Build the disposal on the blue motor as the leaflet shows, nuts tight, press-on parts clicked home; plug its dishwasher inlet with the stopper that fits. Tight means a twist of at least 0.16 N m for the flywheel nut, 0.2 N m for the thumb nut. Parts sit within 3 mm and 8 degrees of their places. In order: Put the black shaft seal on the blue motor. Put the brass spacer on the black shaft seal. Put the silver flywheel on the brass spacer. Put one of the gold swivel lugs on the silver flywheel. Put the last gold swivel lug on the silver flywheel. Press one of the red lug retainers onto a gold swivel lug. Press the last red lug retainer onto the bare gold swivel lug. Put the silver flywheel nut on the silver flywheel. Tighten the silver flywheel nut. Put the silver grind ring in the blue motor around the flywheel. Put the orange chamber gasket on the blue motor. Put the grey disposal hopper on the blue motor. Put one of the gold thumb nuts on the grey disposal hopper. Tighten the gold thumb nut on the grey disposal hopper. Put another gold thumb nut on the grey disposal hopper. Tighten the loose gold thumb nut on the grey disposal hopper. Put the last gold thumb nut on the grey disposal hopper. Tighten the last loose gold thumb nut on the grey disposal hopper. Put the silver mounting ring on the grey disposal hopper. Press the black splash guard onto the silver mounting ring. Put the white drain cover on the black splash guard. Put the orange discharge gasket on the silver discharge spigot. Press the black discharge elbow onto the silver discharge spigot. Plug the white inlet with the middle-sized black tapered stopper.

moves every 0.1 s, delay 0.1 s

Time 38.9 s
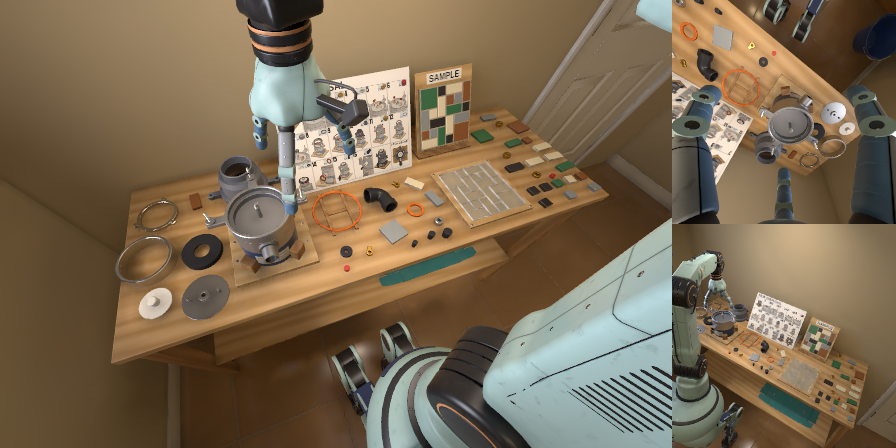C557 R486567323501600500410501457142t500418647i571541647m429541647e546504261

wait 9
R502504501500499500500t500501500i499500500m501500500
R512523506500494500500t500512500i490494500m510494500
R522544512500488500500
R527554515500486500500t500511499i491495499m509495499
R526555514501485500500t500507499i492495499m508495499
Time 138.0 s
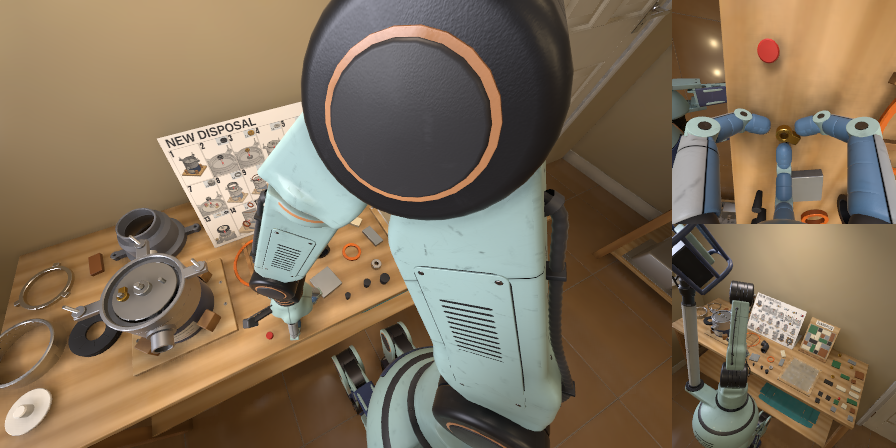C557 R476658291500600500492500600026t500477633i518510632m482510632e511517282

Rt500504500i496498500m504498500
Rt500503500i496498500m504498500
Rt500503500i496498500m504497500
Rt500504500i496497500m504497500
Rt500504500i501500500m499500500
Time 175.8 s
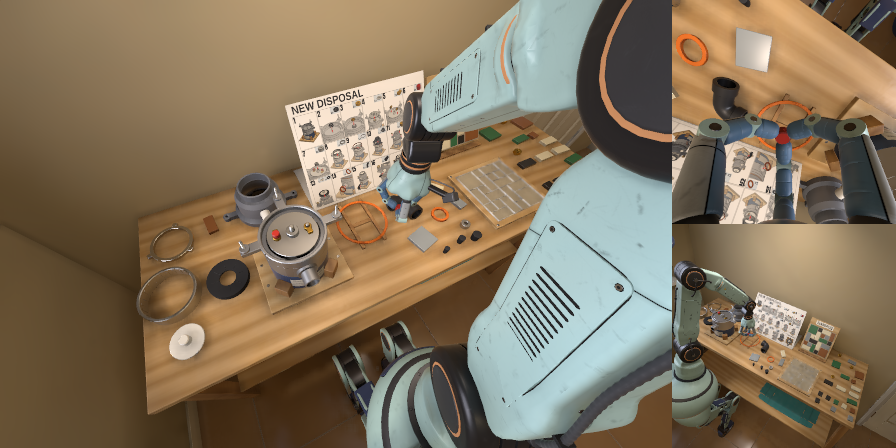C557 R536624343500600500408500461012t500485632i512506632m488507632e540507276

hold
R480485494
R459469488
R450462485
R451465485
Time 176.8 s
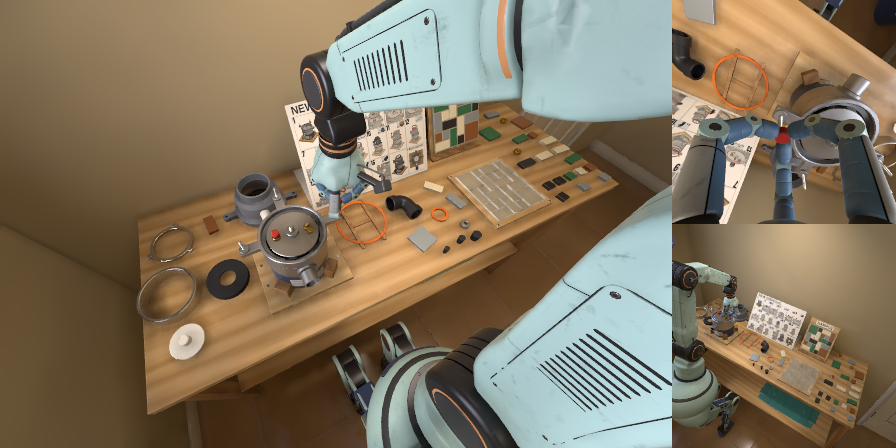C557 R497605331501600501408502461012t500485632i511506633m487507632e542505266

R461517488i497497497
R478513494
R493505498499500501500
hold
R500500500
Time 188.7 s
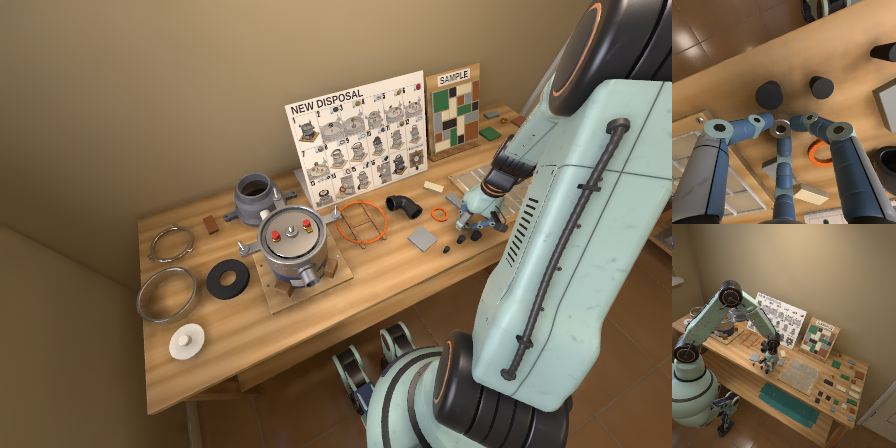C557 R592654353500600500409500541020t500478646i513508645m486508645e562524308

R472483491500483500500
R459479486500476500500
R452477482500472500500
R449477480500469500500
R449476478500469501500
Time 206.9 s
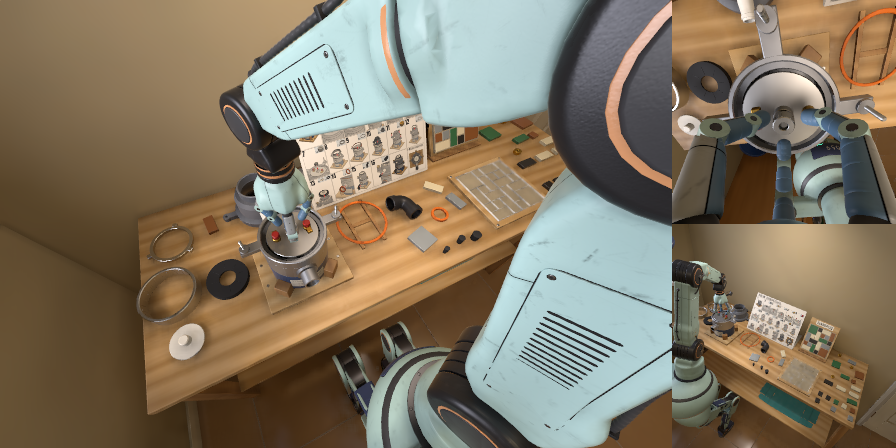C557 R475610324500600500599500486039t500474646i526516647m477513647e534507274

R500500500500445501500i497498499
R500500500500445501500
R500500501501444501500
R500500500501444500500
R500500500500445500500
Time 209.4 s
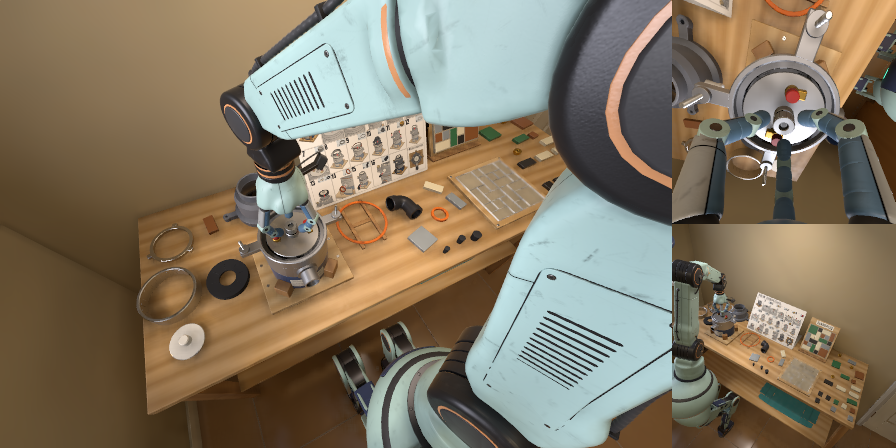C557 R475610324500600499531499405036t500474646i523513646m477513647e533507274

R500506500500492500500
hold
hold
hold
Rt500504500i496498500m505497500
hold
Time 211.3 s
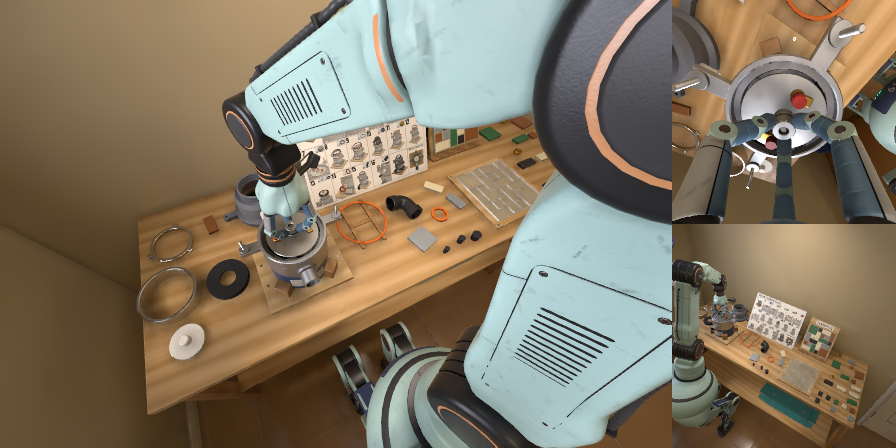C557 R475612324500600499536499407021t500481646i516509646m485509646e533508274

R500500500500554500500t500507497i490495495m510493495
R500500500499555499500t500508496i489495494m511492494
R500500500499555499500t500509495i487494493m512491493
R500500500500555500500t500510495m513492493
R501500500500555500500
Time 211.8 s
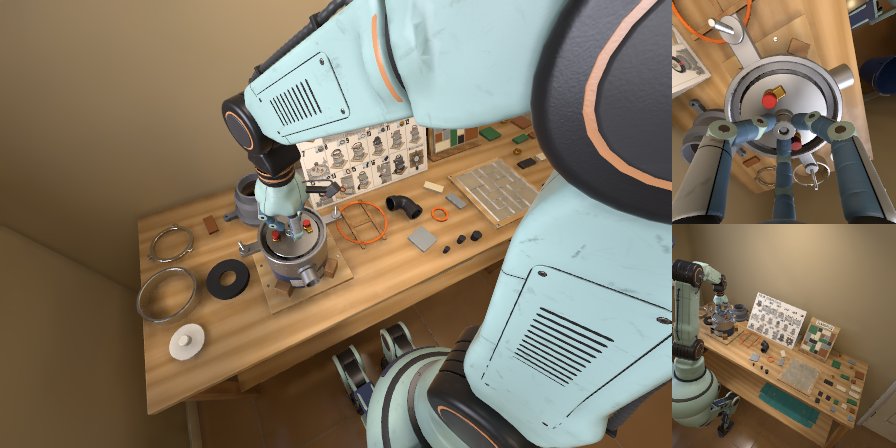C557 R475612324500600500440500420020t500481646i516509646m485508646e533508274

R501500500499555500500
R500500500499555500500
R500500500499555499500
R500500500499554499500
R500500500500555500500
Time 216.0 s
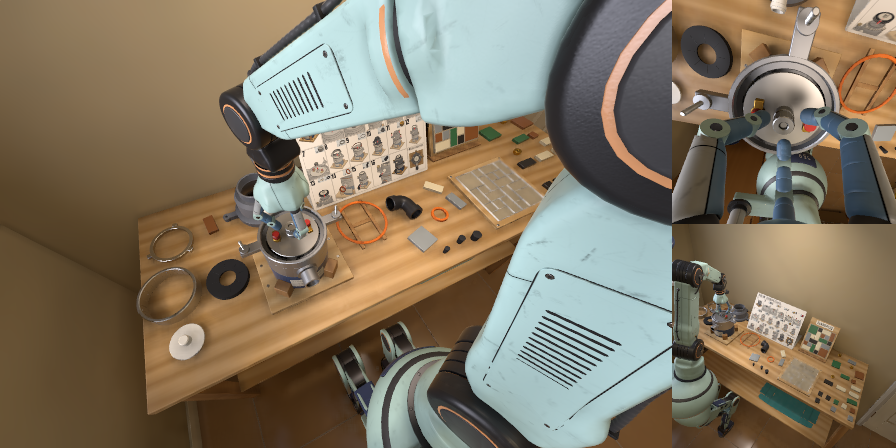C557 R476610324500600499597500524038t500474646i525514647m477513647e533507274

R500500500501445500500i498499500
R500500500501443500500
R500500500500443500500
R500500500500445500500
R500500500500444501500
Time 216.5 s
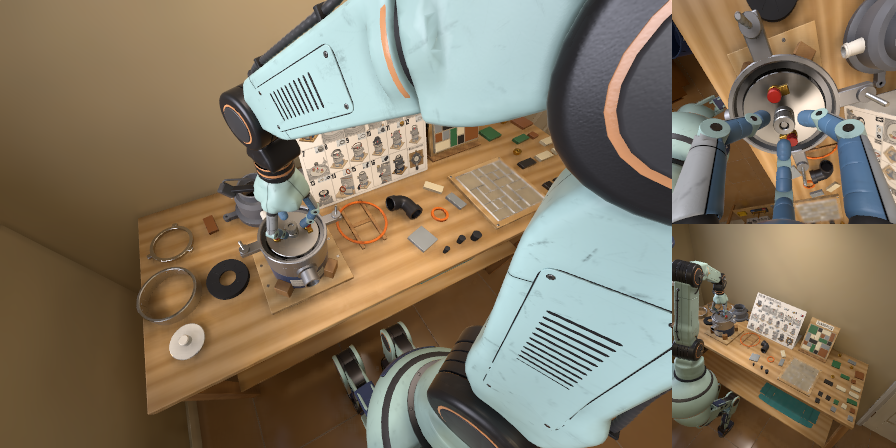C557 R476610324500600500528500596036t500474646i522513647m477513647e534507274

R500500500500444501500
R500500500500445500500
R500500500500458500500
R500500500500479500500
hold
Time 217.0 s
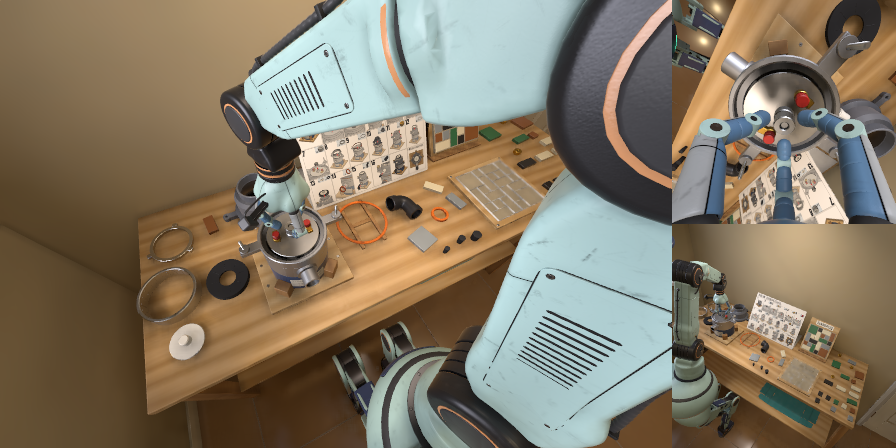C557 R476610324500600499442501582036t500474646i522513647m477513647e534507274

hold
R499500500500477500500
R500500500501454500500
R500500500501446501500
R500500500500445501500
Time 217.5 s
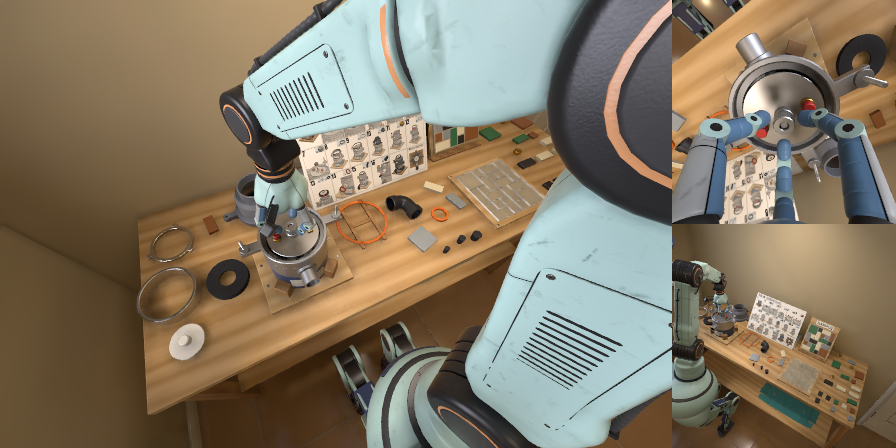C557 R476610324500600500412500547036t500474646i522513647m477513647e534507274

R500500501500445500500
R500500500501444500500
R500500500501444500500
R500500500500444500500
R500500500500444500500
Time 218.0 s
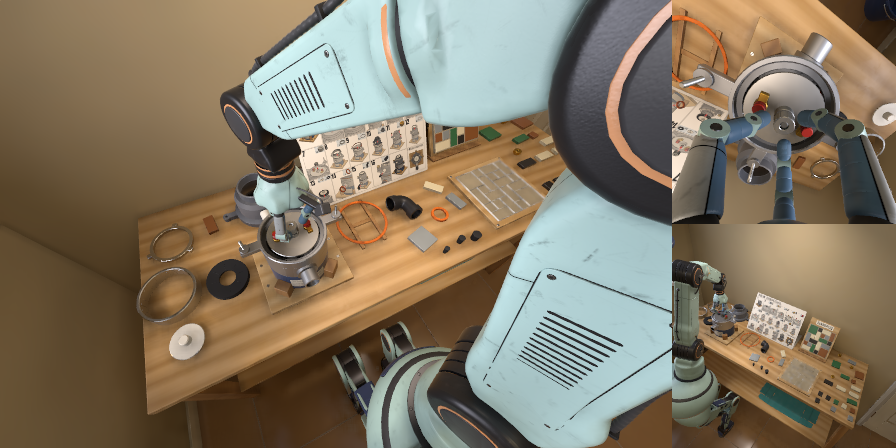C557 R476610324500600500414500448036t500474646i522513647m477513647e534507274

R500500500501443500500
R500500500501444501500
R500500500500444501500
R500500500500444500500
R500501500501447500500
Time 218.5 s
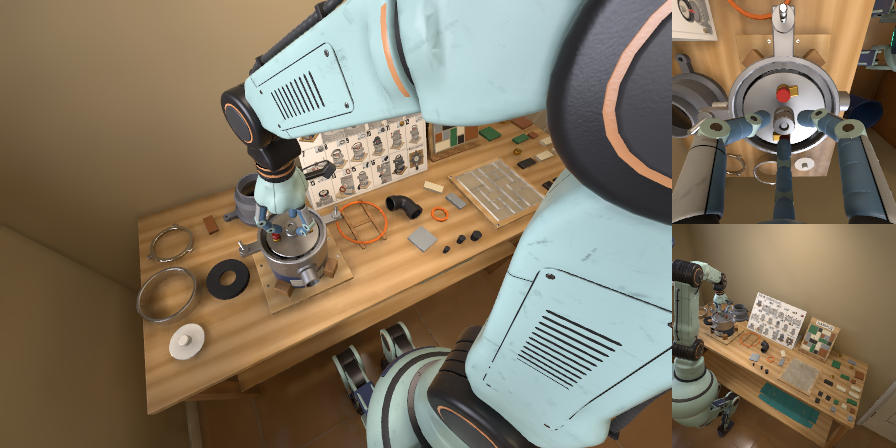C557 R476610324500600499502499400036t500474646i522513647m477513647e534507274

R500504500501463500500
R500507500500480500500
R500506500500492500500
hold
hold
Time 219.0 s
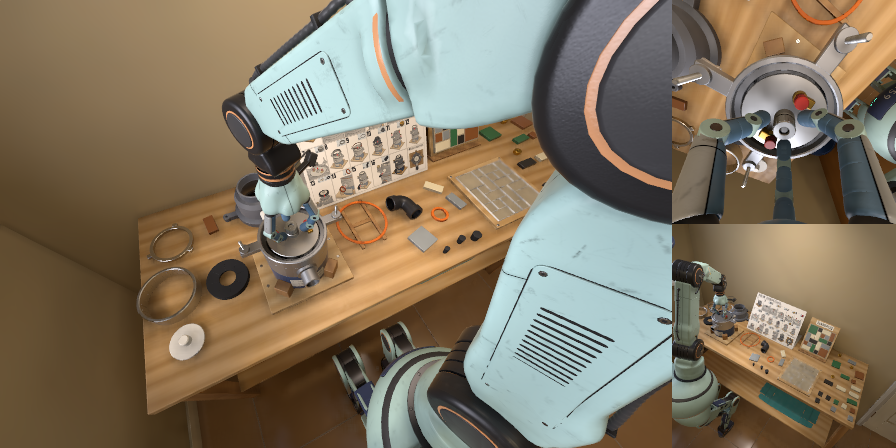C557 R476612324500600500548500412036t500474646i522513647m477513647e533508274

hold
Rt500505500i496497500m505497500
hold
Ri496497500
Rt500505500i495498500m505497500
Rt500505500i495498500m505497500
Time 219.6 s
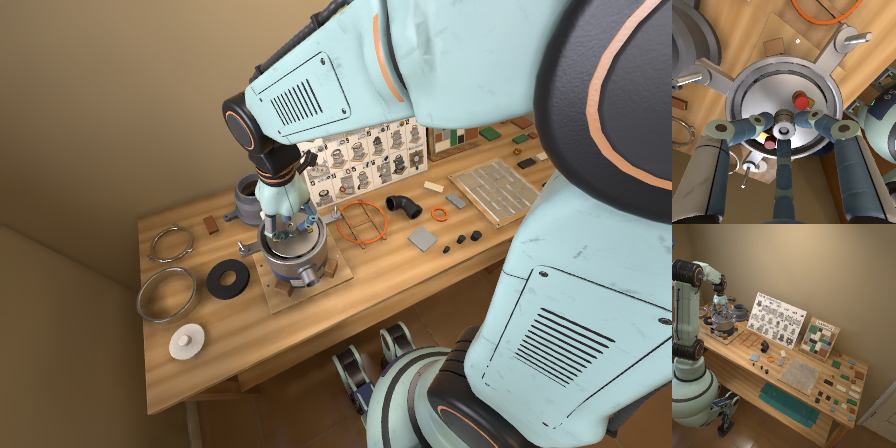C557 R475612324500600500548500412027t500479646i519511647m482511647e533508274

Ri495498500m505497500
Rt500503499i496497498m505497498
Rt500510495i487492493m514492492
Rt500517491i479488486m523487485
hold
Rt500513494i483491491m517490490
Rt500512494i483491491
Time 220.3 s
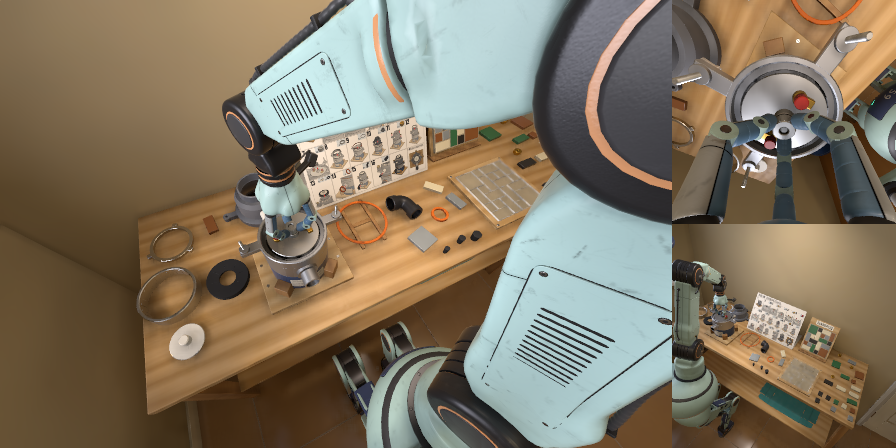C557 R475612324500600500548500412020t500482646i516509646m485509647e533508274

Rm517489490
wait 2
R500500500500514500500
R500500500500529500500
R500500501500534500500
R500500501499535500500t500514494i482491490m518489489
R500500501499535500500t500512494i483491491m517489490
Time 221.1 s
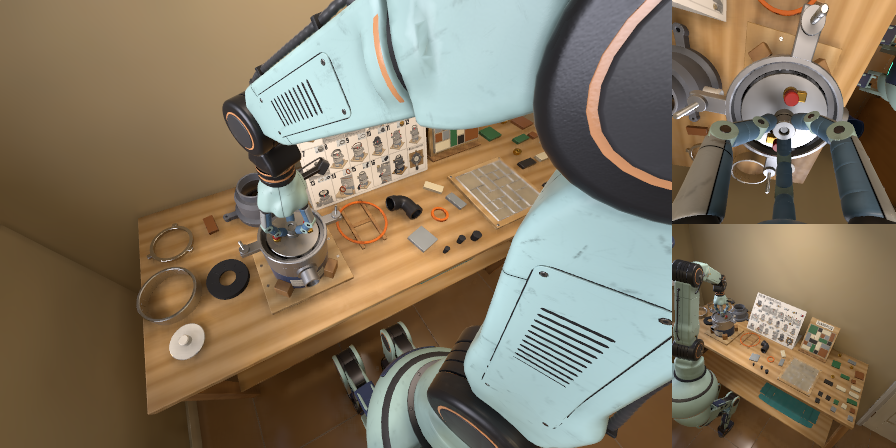C557 R475612324500600500509500400020t500482646i516509646m485509647e533508274

R500500501500534500500t500514493i481490489m519488488
R500500500500534500500t500516492i479488487m521486486
R500500500500535500500t500517491i476487485m523485484
R500500501500535499500t500515492i479489487m520487486
R500500501499535499500t500516491i477488485m522486485
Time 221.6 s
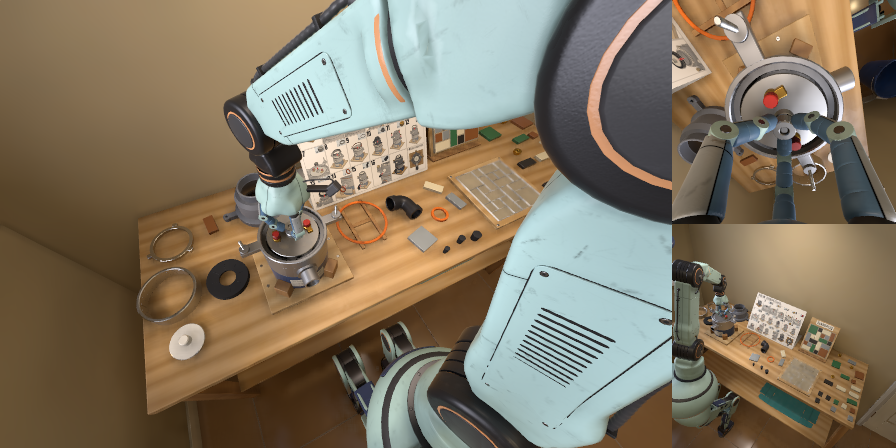C557 R475612324500600500447500415019t500483646i515509646m485509647e533508274

R501500501499535500500t500517491i476487485m523485484
R501500501500534500500
R501500501500535500500
R501500500500536500500
R501500500500535500500i474490484m520482485
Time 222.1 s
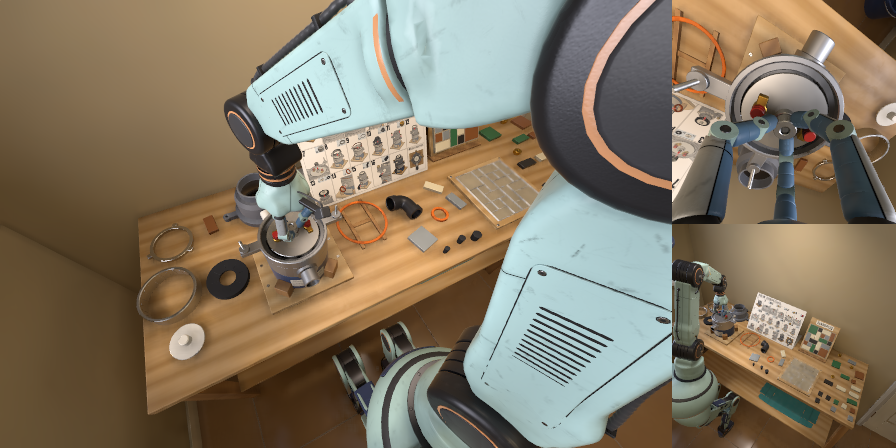C557 R476612324500600499406500465019t500483646i518506646m487512646e533508275

R501500500500533500500i473492484m519479485
R501500501500525500500i472496485m517477485
R500500501500517500500i471498485m517475484
R500499501500513500500i470500485
R500500500500498500500i470501485m517475485
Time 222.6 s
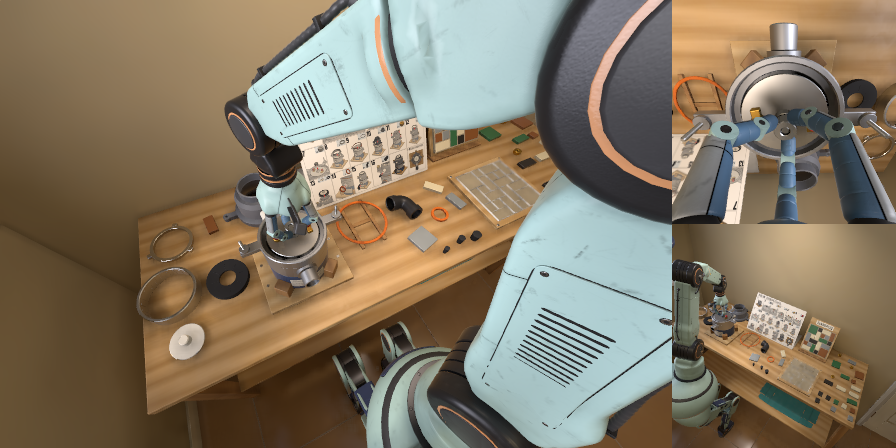C557 R476612324500600500401500511019t500484645i518502646m488513646e533508274

hold
Ri469501484m517476484
hold
hold
Rt501513493i477494487m517483487
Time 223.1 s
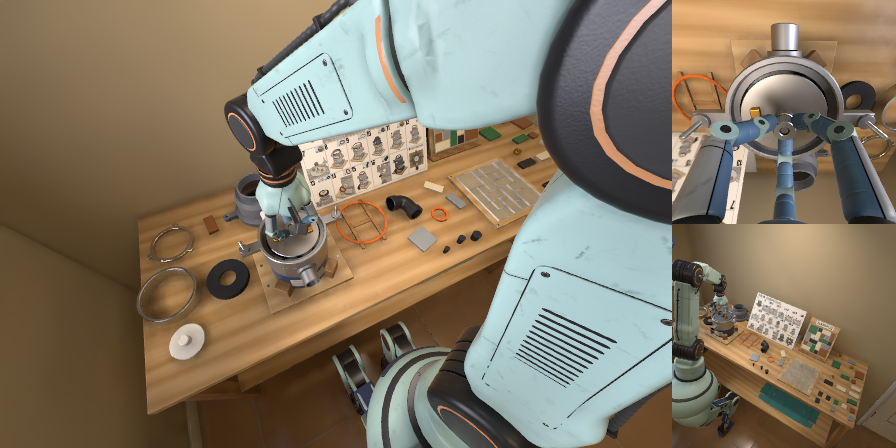C557 R476612324500600500400500507019t500483645i515509646m485510646e533507274

Rt500505498i492497497m507493497
Rt500499500i502498500m500501500
Rt500497500i503499500m498502500
Rt500496500i504500500m496503500
Rt500493500i506502499m493503499
Ri505504500
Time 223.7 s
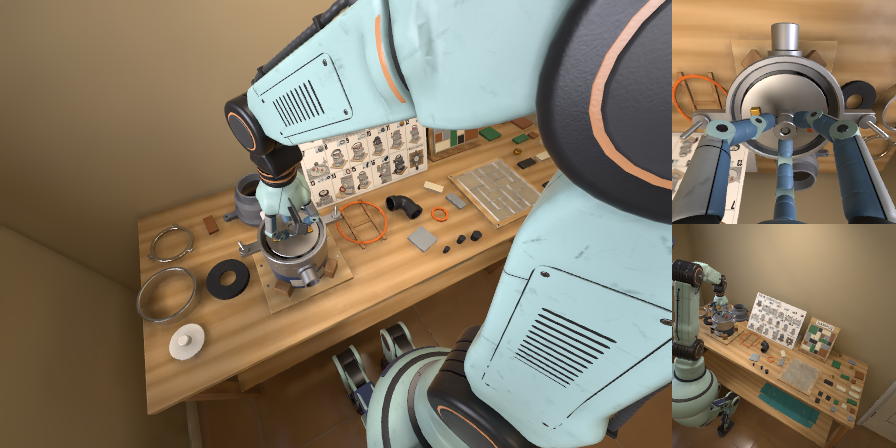C557 R476612324500600500400500507027t500479646i519510647m482512647e533508274

Rt500496501i503503500m496501500
R500499500
R500496500m500499500
R500492500m500499500
R500483500
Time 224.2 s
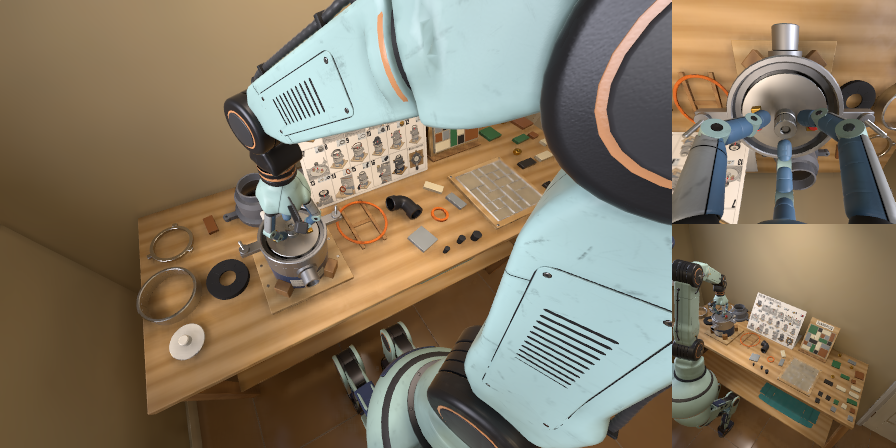C557 R476611324500600500400500507036t500474647i523513646m477514646e533507274

R500476500
R500481500
hold
hold
hold
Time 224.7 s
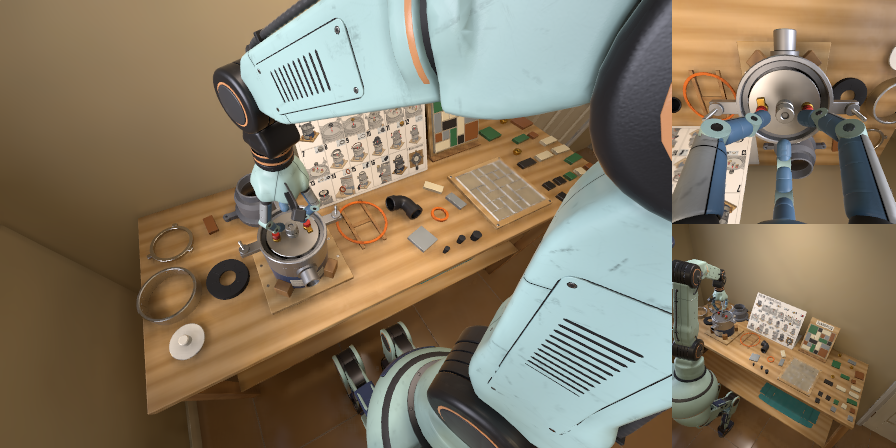C557 R476604324500600500400500507036t500474647i523513646m477513646e536506272

R477497493500503500500t500495500i504503500m496502500
R454494486500505500500t500483500i514509500m486508500
R444494483500505500500t500472500i524514500m476514500
R445494483499505500500t500465500i531518500m469518500
R446495483499505500500t500463500i534520500m466520500
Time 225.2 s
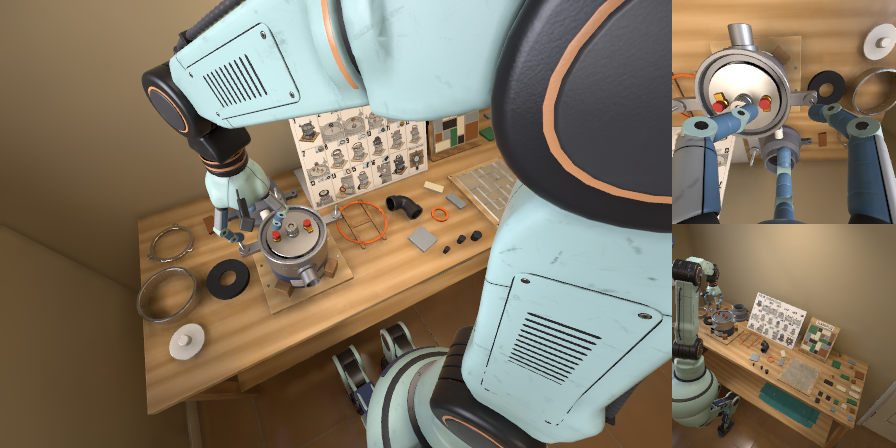C557 R457601318500600500401500514074t500453647i539522647m462522647e529509275

R447499483500505501500t500472500i525514500m475515500
R449509484500506501500t500485500i517510499m483510499
R452518485499506501500t500492499
R456527487499505501500t500495498m497502499
R457534487500505501500t500497499
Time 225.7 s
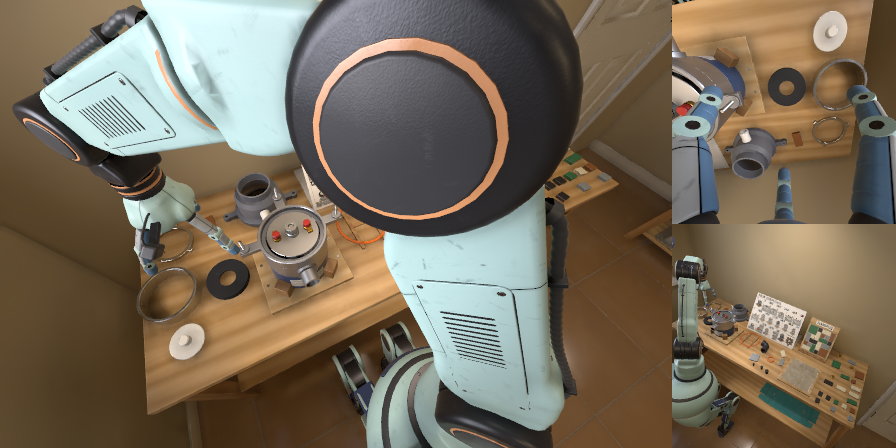C557 R430605310501600500403501524142t500419647i571541647m429541647e509517280

R458538487500506501500t500500499
R458539487500506501500t500501500
R458539487500505501500
R459539488500505501500
R466539490500504501500
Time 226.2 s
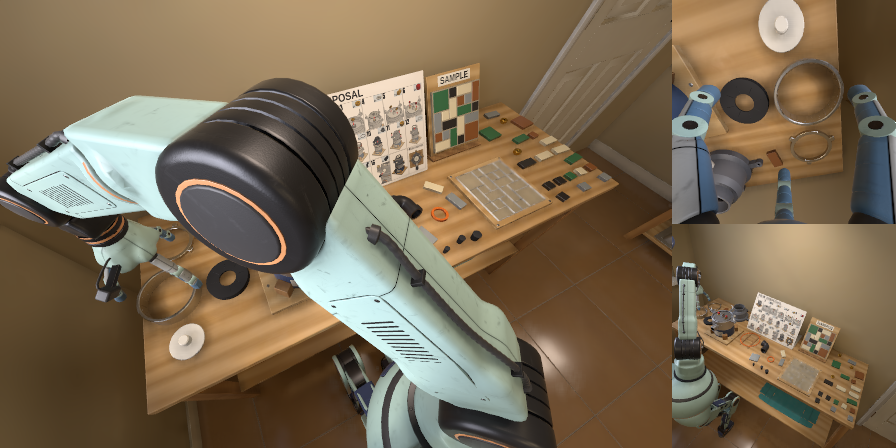C557 R407625303501600500406501534142t500417646i571541647m429541646e488532281

R475538493500503501500
R487523497500502501500
R495508499
hold
hold
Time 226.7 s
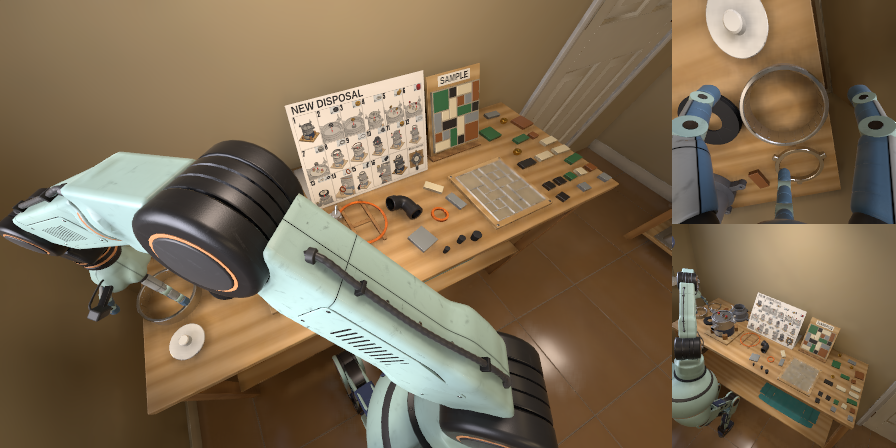C557 R398637300500600500407500538142t500417646i571541647m429541646e477544281

R500511501
R500522502501500500500
R500526502
R500524502
R500518501
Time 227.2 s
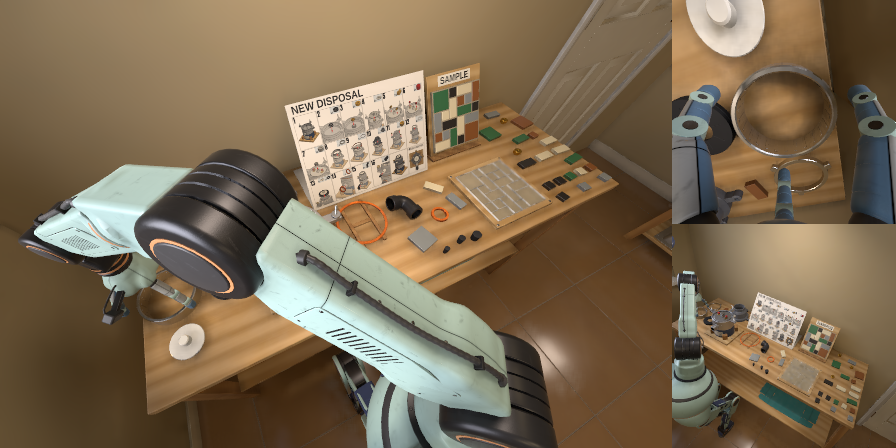C557 R398646301500600500407500538142t500417646i571541647m429541646e475547282

R500512500
R500506500
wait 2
Rt500506500i495497500m505497500
hold
Rt500505500m504497500
Rt500504500i497498500m504497500
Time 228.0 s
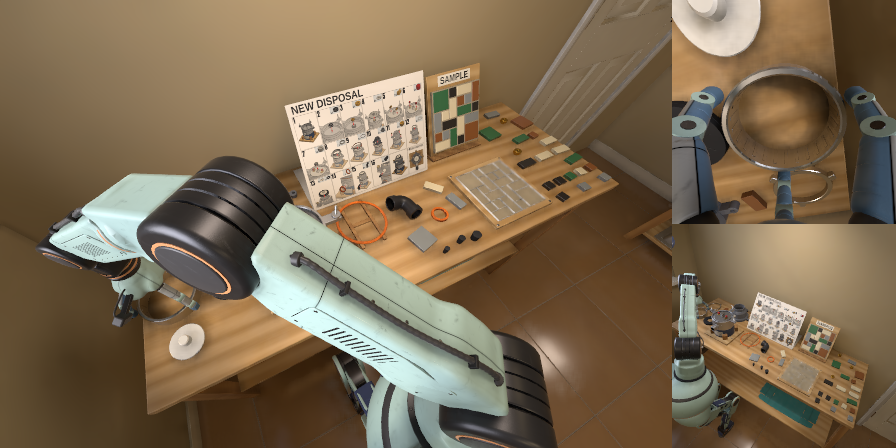C557 R398650301500600500407500538138t500423646i567539647m434539647e473549282

Ri496498500m504497500
Rt500503500i496498500m504498500
Rt500503500i501500500m500501500
Rt500499501i499499501m502499501
Rt500505502i491495502m510494502
R500500500t500510503i483490503m518489503
Rt500515503i479488503m521488503
Rt500514502
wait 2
R501494500
R504486501m521488503
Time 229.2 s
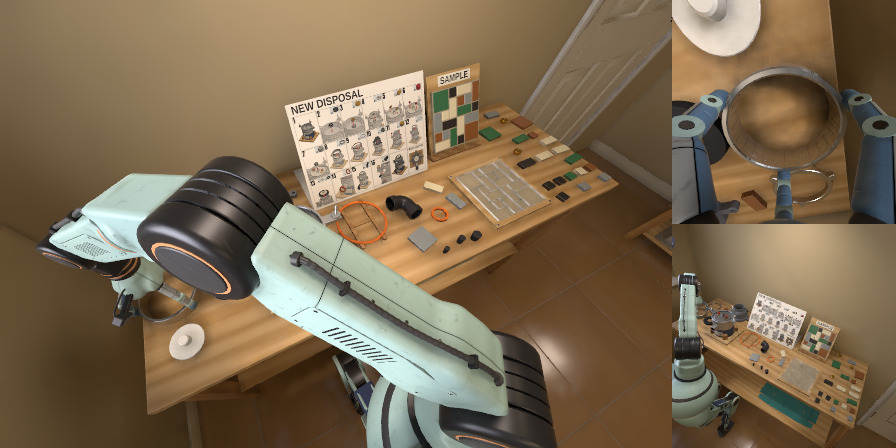C557 R398650301500600500407500538129t500428648i563536647m438536647e473549282

R512473504
R522461507
R529451509
R533447510
R534447510
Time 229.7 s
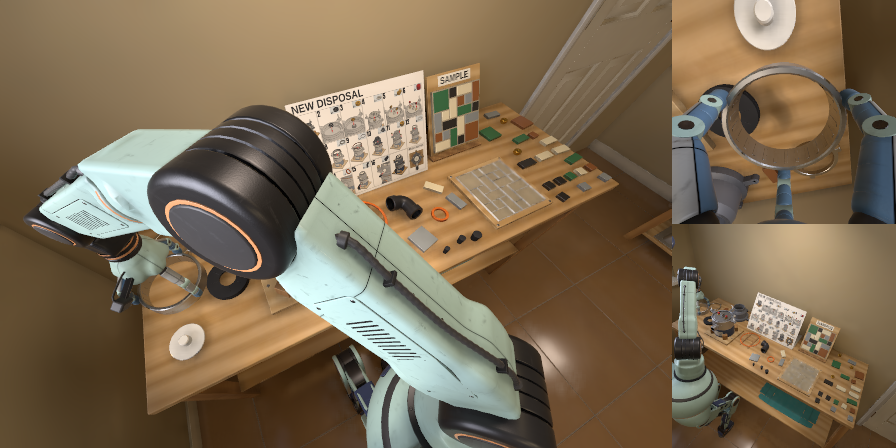C557 R408633304499600501407499538128t500427647i563536647m438536647e483537283

R535448510
R535448510
R534449510
R535449510
R536452510
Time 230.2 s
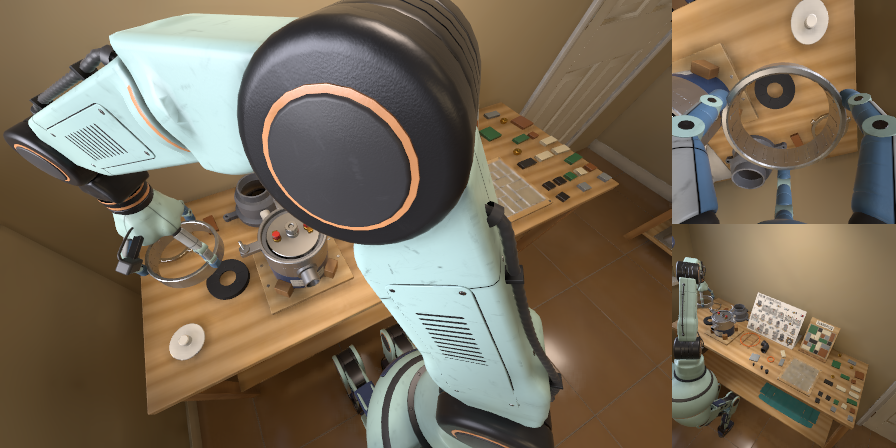C557 R427607309499600501407499538128t500427647i563536647m438536647e503520281

R540461512
R546471514
R552485516
R556496517
R556506517
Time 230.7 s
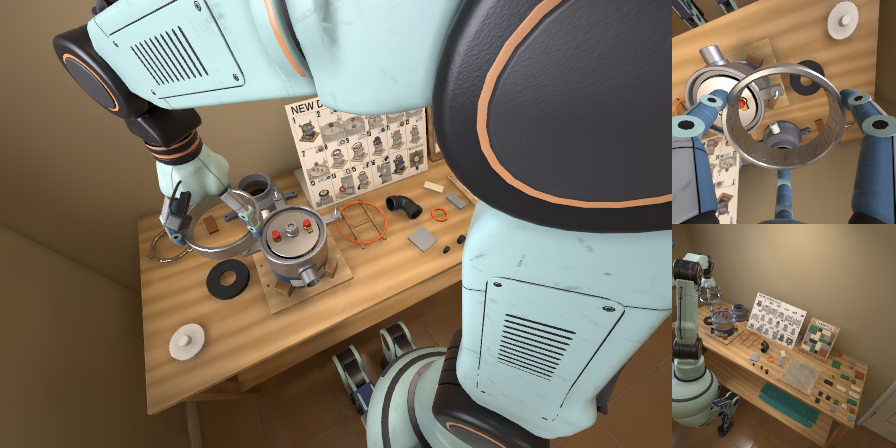C557 R451593317499600500407499538128t500427647i563536647m438536647e523510276

R554512516
R546518513
R535521510
R520514506i480490503m520489502
R507503502500500500500
